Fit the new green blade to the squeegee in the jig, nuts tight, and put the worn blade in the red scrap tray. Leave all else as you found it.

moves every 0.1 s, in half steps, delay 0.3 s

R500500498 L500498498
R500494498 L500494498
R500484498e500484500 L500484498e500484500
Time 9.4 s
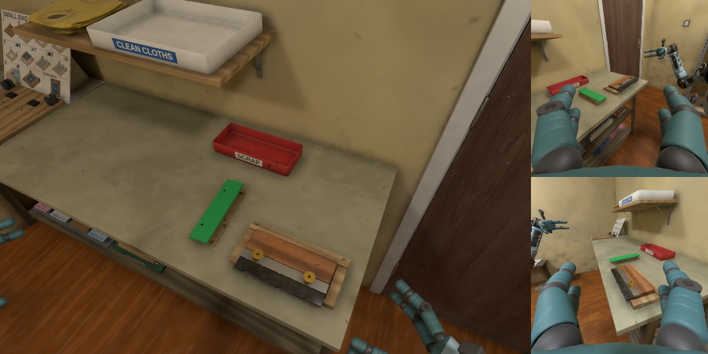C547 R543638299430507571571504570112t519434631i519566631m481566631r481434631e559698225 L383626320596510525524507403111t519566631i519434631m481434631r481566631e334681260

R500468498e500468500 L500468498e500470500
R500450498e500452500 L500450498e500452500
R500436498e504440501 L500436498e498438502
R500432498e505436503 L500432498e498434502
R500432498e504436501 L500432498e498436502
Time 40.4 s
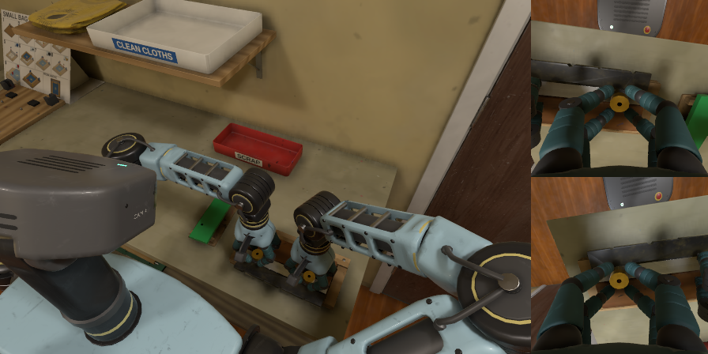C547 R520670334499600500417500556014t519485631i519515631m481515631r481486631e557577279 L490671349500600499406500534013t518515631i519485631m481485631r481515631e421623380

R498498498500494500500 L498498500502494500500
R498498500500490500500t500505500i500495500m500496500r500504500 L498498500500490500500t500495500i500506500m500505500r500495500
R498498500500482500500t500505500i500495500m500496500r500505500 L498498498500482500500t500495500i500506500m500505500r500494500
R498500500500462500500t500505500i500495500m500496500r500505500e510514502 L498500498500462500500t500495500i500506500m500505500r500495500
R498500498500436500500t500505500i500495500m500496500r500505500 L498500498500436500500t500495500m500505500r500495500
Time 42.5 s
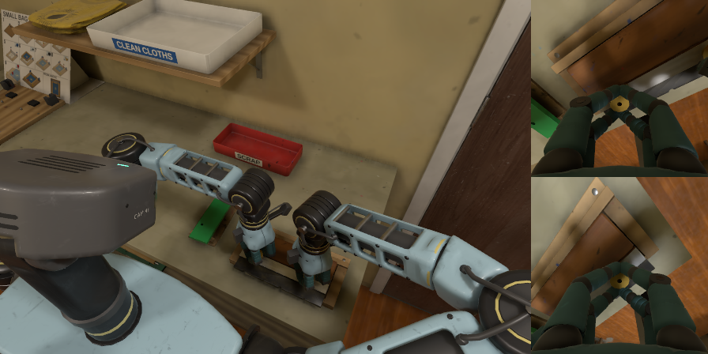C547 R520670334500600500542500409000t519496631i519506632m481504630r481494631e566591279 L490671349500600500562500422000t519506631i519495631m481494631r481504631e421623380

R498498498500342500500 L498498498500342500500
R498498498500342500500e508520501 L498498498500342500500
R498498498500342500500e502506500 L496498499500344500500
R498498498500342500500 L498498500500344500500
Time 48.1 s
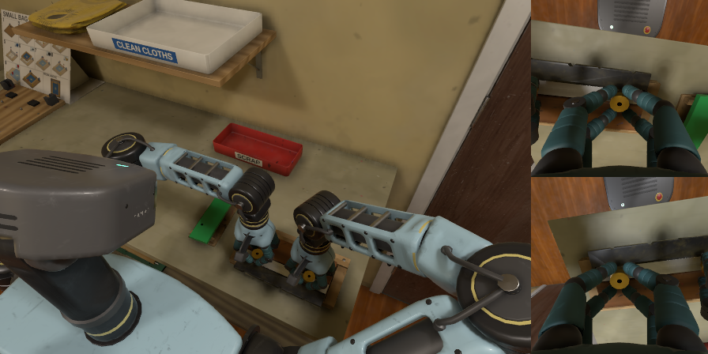C547 R520670334500600500416500555006t519490631i519512631m481511631r481489631e557578279 L490670349500600499406500533004t519510631i519490632m481489631r481511631e421623380

R498498498500402500500i500496500 L498498498500402500500t500496498i500506498m500506498r500495498
R498498498500374500500i500495500 L498500498500374500500t500490495i500515493m500515493r500486493
R498498498502356500500t500506497i500491496m500490495r500511495e524534498 L498500498500356500500t500484492i500524487m500523487r500478488
R498498498502348500500t500512494i500483491m500482490r500520489 L498498498500348500500t500483491i500525485m500525485r500476486
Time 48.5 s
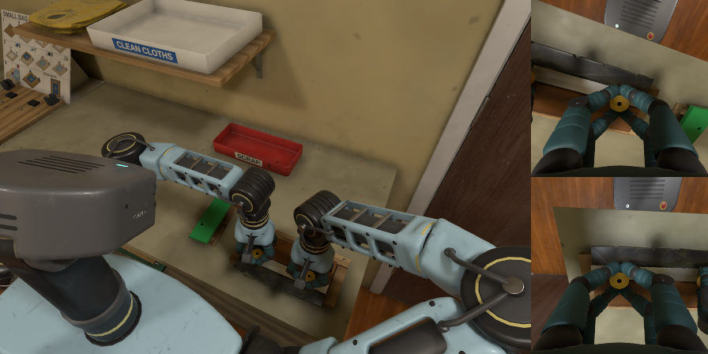C547 R520670334500600499406500535000t519494631i519509631m481506632r481493632e558579279 L490670349500600499401500511000t519506632i519493632m481493632r481507631e421623380

R498500498502344500500t500516491i500477486m500476485r500526484 L498498498502344500500e500508500
R498498498500344500500 L498498498502342500500
R498498498500342498500e517530503 L498498498500342498500
R498498498500342500500 L498498500500342498500
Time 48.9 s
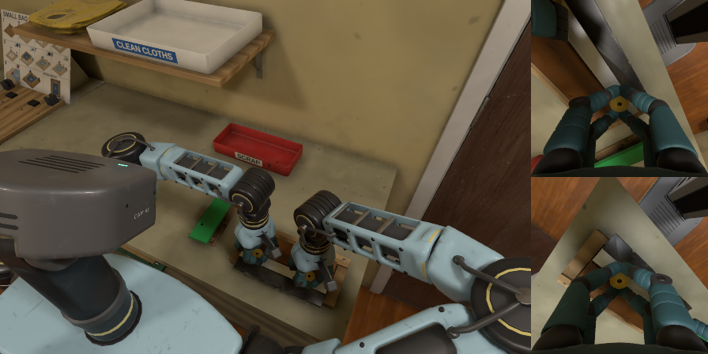C547 R520670334500600500408500461000t519496631i519507631m481505631r481494632e562584279 L490670349500600499420499440000t519505631i519495631m481494631r481505630e421623380

R498498498500342500500 L498498500500342498500
R498498498500342500500 L498498498500342500500
R498498498502342500500e510522500 L498498498500342500500
R498498498502342500500 L498498498500342500500
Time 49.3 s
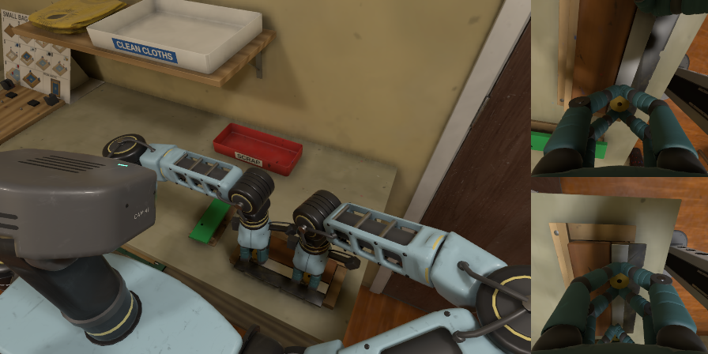C547 R520670334500600499469500405000t519496630i519507631m481504631r481494631e565588279 L490670349500600500493500400000t519505631i519495631m481494631r481505630e421624380

R498498498502342500500 L498498498500342500500
R498498498500342500500e510522500 L498498498500342500500
R498498498500342500500 L498498498500342500500
R498498500500344500500 L498498500500342500500
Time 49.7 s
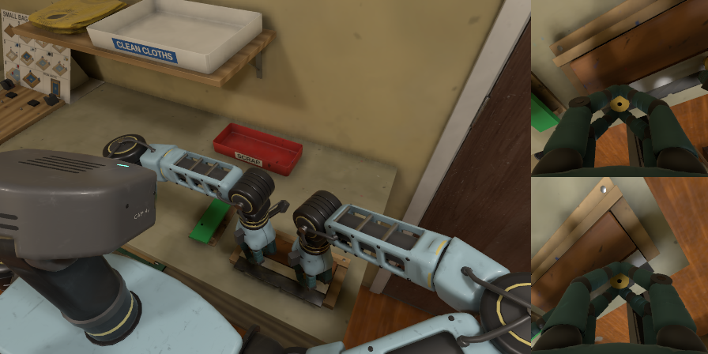C547 R520670334500600500551500414000t519496630i519507631m481504631r481494631e566591279 L490670349500600500570500429000t519505631i519495631m481494631r481505630e421624380

R498498498500344500500e508520501 L498498500500342500500
R498498500500342500500 L498498500500342500500
R498498498500342500500e502506500 L498498498500342500500
R498498500500342500500 L498498498500342500500
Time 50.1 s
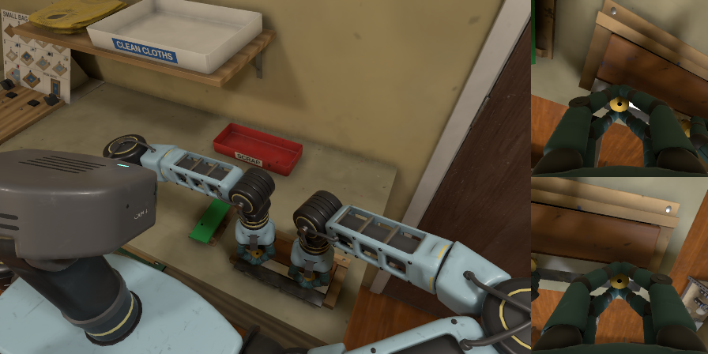C547 R520670334500600500598500482000t519496630i519507631m481504631r481494631e568594279 L490670349500600500600500506000t519505631i519495631m481494631r481505630e421624380

R498498498500342500500 L496498499500342500500
R498498498500342500500 L496500499500342500500
R498498498500342500500 L498500500500344500500
R498498500500342500500e498494502 L498500500500344500500
